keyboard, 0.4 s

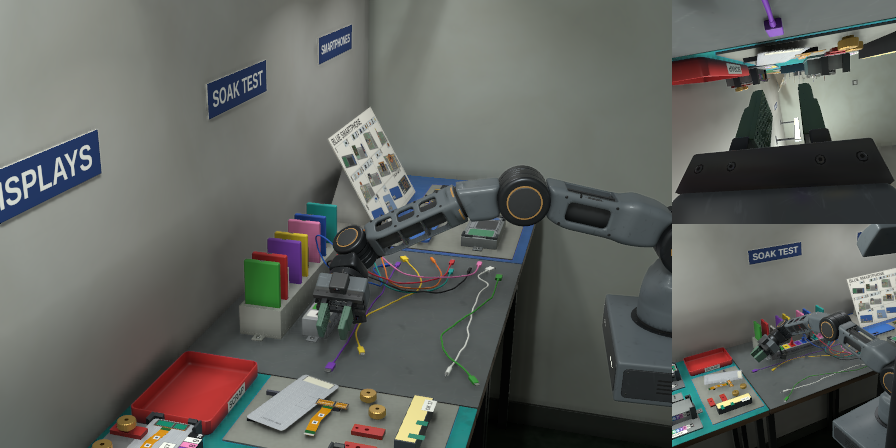R -7 725 1456, -24 51 -83, 96 1 -27, 30. Base. Camera 802, 0 34 94, 100 0 0

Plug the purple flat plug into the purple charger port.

> a2 f32 s5 k1 e1
